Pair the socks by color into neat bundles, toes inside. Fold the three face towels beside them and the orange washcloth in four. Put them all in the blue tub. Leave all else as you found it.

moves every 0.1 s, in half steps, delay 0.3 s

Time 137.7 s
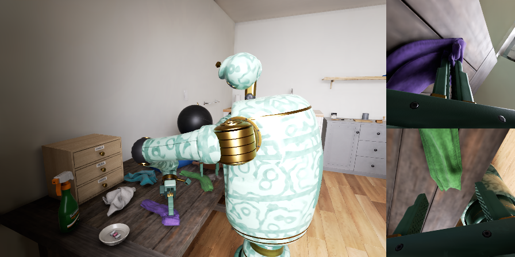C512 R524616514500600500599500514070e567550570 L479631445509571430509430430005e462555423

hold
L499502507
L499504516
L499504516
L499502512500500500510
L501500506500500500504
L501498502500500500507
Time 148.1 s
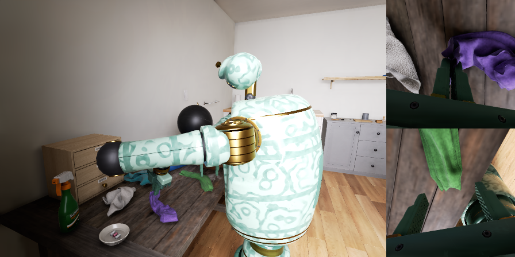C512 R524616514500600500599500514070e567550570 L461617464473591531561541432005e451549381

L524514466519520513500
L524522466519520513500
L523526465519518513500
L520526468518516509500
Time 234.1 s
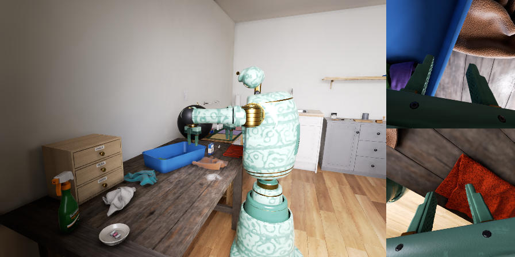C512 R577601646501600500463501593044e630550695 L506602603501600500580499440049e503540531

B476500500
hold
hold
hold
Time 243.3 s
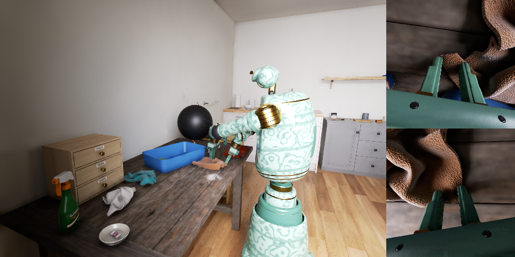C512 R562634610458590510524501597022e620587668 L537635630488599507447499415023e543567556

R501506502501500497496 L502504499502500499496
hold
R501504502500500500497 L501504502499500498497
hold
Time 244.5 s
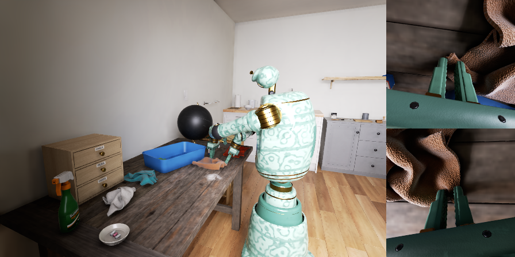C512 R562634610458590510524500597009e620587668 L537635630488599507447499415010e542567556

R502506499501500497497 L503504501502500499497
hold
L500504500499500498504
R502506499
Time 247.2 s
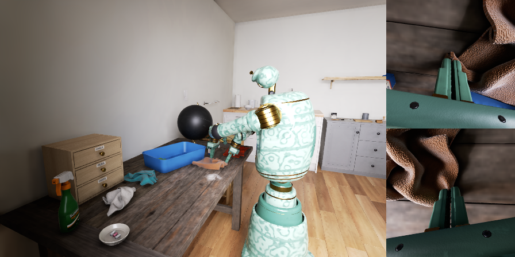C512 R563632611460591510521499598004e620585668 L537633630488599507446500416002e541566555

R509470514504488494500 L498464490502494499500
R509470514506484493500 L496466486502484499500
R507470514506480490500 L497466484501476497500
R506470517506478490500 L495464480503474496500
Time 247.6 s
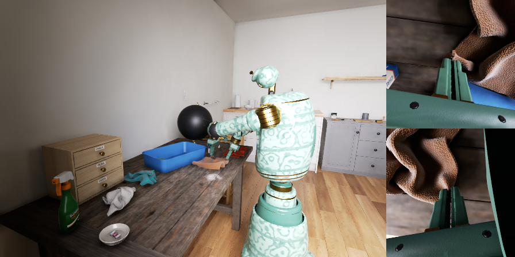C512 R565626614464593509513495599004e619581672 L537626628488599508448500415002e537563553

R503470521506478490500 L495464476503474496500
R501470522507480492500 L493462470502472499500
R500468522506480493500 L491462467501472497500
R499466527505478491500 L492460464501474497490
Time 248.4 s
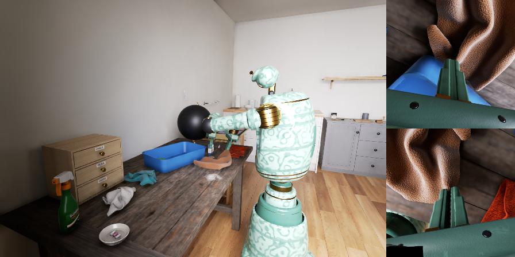C512 R566612623473596507481487597004e619567679 L534610617488599508484506401000e526554542

hold
R499496498 L499498494500498500510
R496480495502494499500 L489490468502488495509
R492462493504486498500 L480482439504476489517
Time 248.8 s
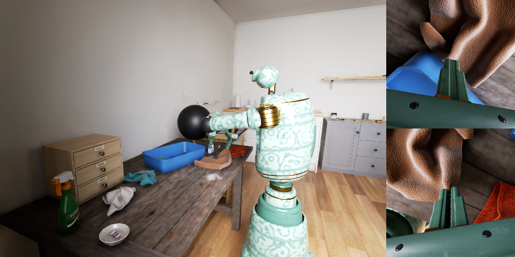C512 R566612623474596508479486597004e618567679 L534610617488599508486506401000e526553542

R489454490505484497500 L476480425505472487500
R487454491505484497500 L476482425504472485515
R488454493504484498500 L477482429504470485500
R489454492504484498500 L479482432504470485509
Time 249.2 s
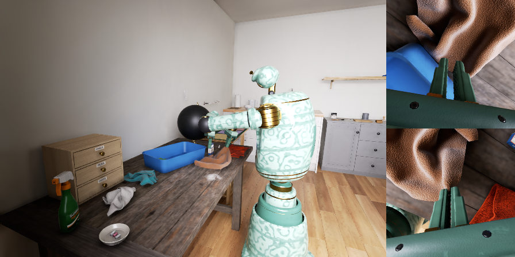C512 R564605622474596508472484595004e614562679 L530607606493599509501509400017e520552530

R489454492504484498500 L479482437504470485500
R488456493505484497500 L480484439504472485509
R488456494505484497500 L484486443504472485500
R490454494504484498500 L486488447502470486508
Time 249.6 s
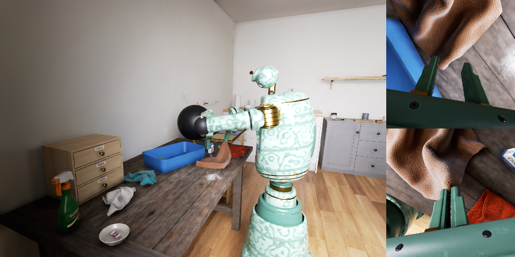C512 R562595620474596507460482590004e608554679 L525603591501599512524512404034e515550513

R491454495504484498500e484472494 L488488455502470486500
R491456495503486496500 L491490462505472487509
R491456495504486498500 L495494467505472487500
R492456497505484497500 L498496472504472485500
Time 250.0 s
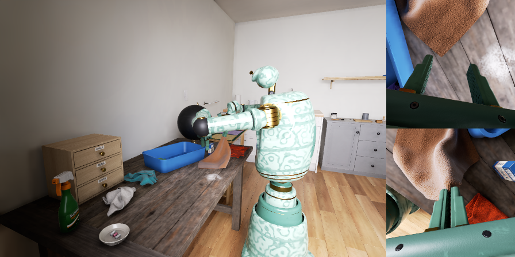C512 R559586619474596508449480584004e604547678 L522600580509598517546511412051e515549499

R490456498504484500500 L500496480508478485500
R490456498504486503500 L501498484511486486500
R490456498504488505500 L502498486511490486500
R490456498506488504500e490474494 L503498488512490488503
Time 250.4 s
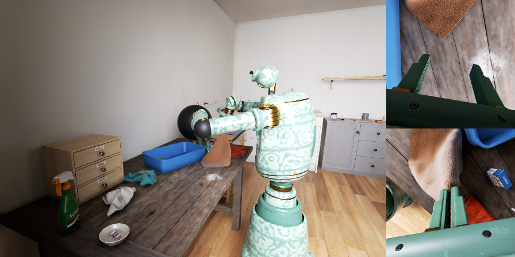C512 R557576618475596508440478577004e602540677 L521599574515596524564509423060e516550489

R490456498506488504500e490478494 L503498488514488487500
R490456498504488505500 L503498488513488485500
R490456498504488505500 L504496489513488485500
R493456499504488505500 L504498489514488487500
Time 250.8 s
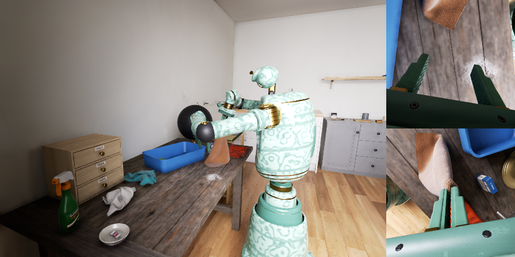C512 R555567618471595509434474570004e600534676 L522599571522591534571509430063e518552481

R493456499506486504500 L504498489514488487500
R490456498506486504500 L505498491512490488503
R490456498504488505500 L504498494511490486500
R491456500504488505500 L504500494513488485504
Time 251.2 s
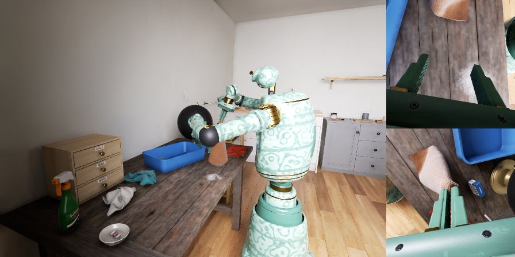C512 R553557618467594509428469562004e599528675 L522599569527585546578508438063e522555473

R492458502504488505500e497484493 L504500494514488487500
R491456500504488505500 L504500494514488487506
R493458499506488504500 L503500496514488487500
R494458501506486504500 L504500498514488487500
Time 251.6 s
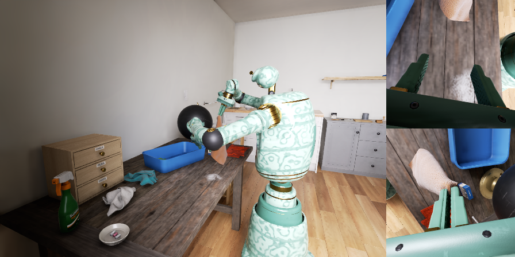C512 R551548618463593509424464554004e599523674 L523599567531577556584505445067e525557468

R492456502504486505500 L504500500513490485500
R493460503504488505500e510470498 L504502498512490488500
R496476502e508478498 L502502499507492492500
hold
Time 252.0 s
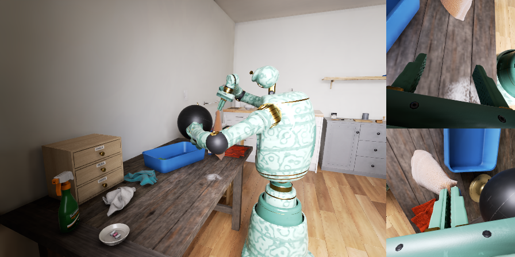C512 R549538618460591509420460545004e599518672 L524599567534568566588501453069e528559463

L500500500500500500500
hold
hold
R502498499 L502498499
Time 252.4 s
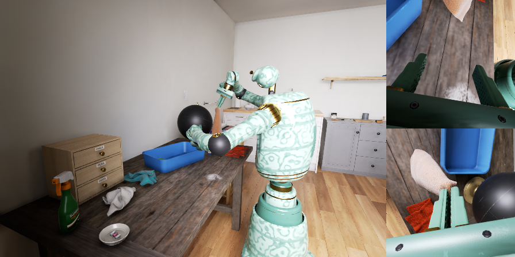C512 R548535618459591509419459542004e600515672 L524599567534564569590500456069e530560461

hold
hold
hold
hold
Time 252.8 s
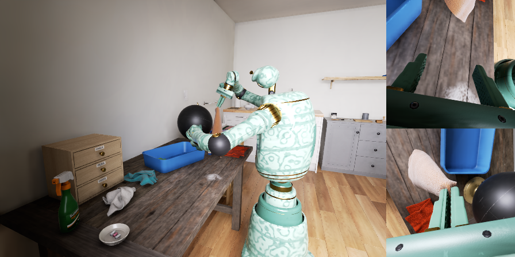C512 R548535618459591509419459542004e600515672 L524599567534564569590500456069e530560461

hold
hold
hold
hold
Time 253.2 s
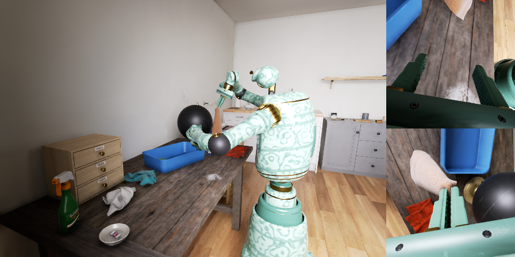C512 R548535618459591509419459542004e600515672 L524599567534564569590500456069e530560461

hold
hold
R502498499504486500500
R500498500511472499500
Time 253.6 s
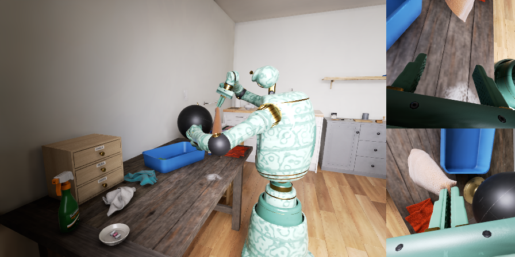C512 R548535618459591509419459542004e600515672 L524599567534564569590500456069e530560461

R500500500513468498500e503506505
R500500500511470499500
R502498499511470499500
R502498499511468499500e501506502
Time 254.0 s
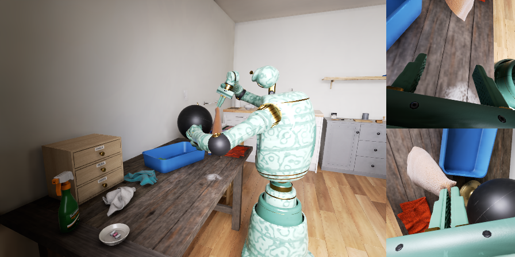C512 R548535618458590508413457526004e600516672 L524599567534564569590500456069e530560461

R502500499513468498500
R500500500513468498500
R500498500511468499500
R500498500511470499500
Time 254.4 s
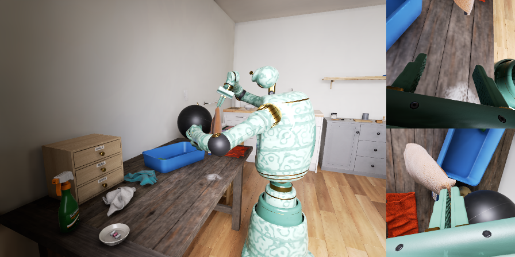C512 R548535618457590506410457501004e600518673 L524599567534564569590500456069e530560461

R502500499511470499500e504502503
R502500499513468498500
R502498499513468498500e504500503
R502500499511468499500
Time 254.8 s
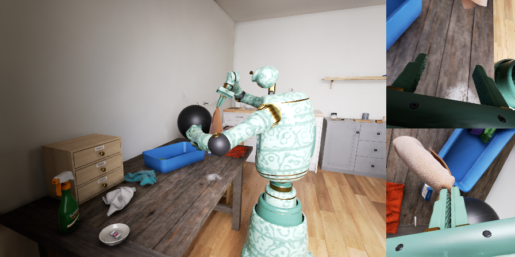C512 R548535618456590503412458477004e599520673 L524599567534564569590500456069e530560461

R502498499511470499500e504502505
R502500499511470499500
R500498500511468499500
R500498500511468499500e498508501
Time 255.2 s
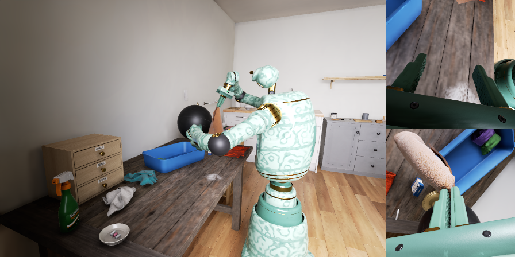C512 R548535618457590501420462453004e600521674 L524599567534564569590500456069e530560461

R502500499513468498500e504500505
R502500499511472499500
R502498499506482499500
hold
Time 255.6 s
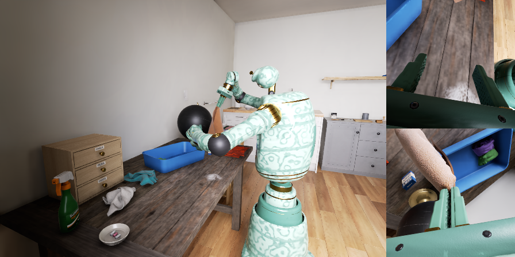C512 R548535618457590498434468432004e600522674 L524599567534564569590500456069e530560461

hold
hold
hold
hold
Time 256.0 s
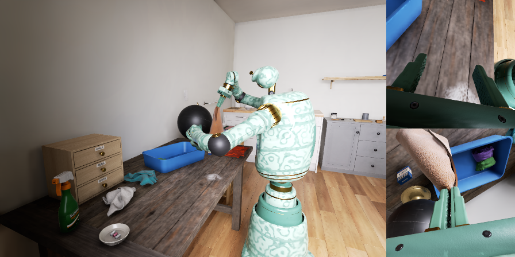C512 R548535618458591498440470426004e600523674 L524599567534564569590500456069e530560461

hold
hold
hold
hold
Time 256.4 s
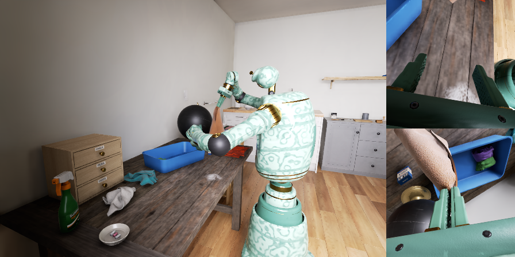C512 R548535618458591498440470426004e600523674 L524599567534564569590500456069e530560461

hold
hold
hold
hold
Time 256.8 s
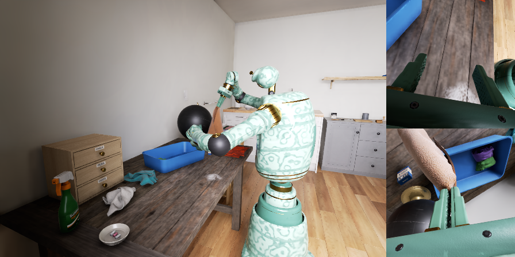C512 R548535618458591498439470426004e600523674 L524599567534564569590500456069e530560461

hold
hold
hold
hold
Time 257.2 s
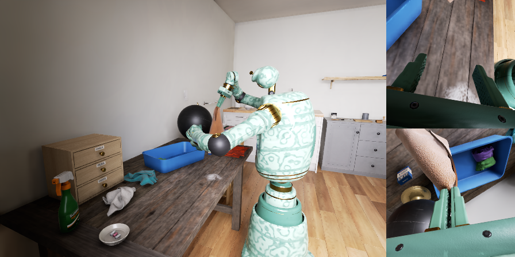C512 R548535618458591498439470426004e600523674 L524599567534564569590500456069e530560461

hold
hold
hold
hold
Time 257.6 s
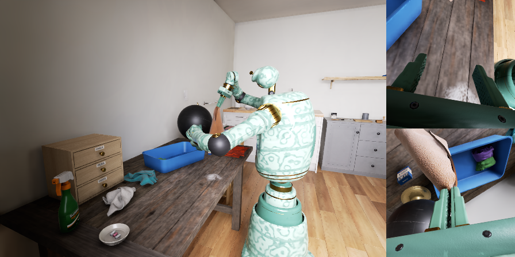C512 R548535618458591498439470426004e600523674 L524599567534564569590500456069e530560461

hold
hold
hold
hold
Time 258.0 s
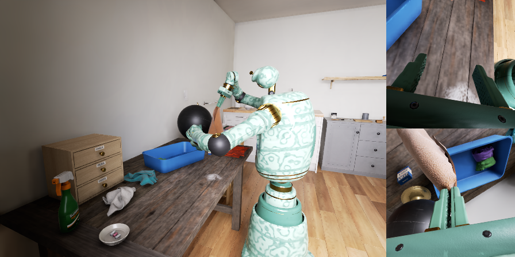C512 R548535618458591498439470426004e600523674 L524599567534564569590500456069e530560461

hold
hold
hold
hold
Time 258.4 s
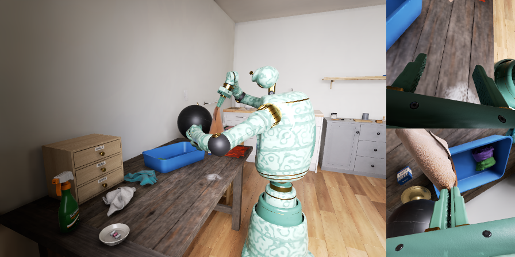C512 R548535618458591498439470426004e600523674 L524599567534564569590500456069e530560461

hold
hold
hold
hold
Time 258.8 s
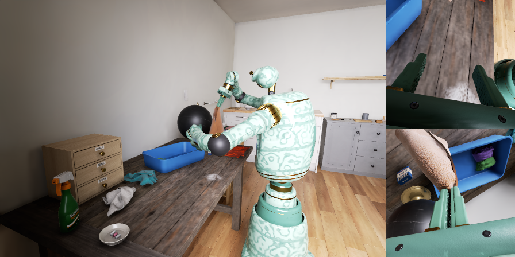C512 R548535618458591498439470426004e600523674 L524599567534564569590500456069e530560461

hold
hold
R498500477493508499500 L474500464496500502497
R496500453486516498500 L447500425493500503495
